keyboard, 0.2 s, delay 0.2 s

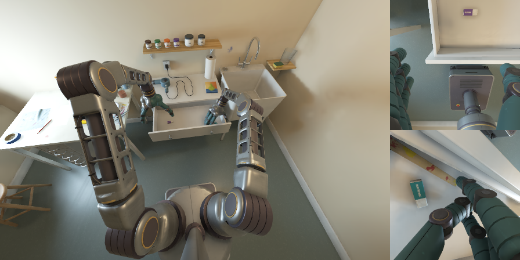R 152 1076 785, -35 90 -24, -72 -42 -55, 0, tips 0 39 221, 37 14 248, 0 55 250, -37 15 249. L -309 837 686, 0 100 0, 99 0 14, 202, tips 0 120 232, 37 -117 234, 0 -117 234, -37 -117 234. Camera 1117, 0 84 55, 100 0 0

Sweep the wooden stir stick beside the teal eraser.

R> d1 f4 thumb 0 0 -1 middle 0 1 1
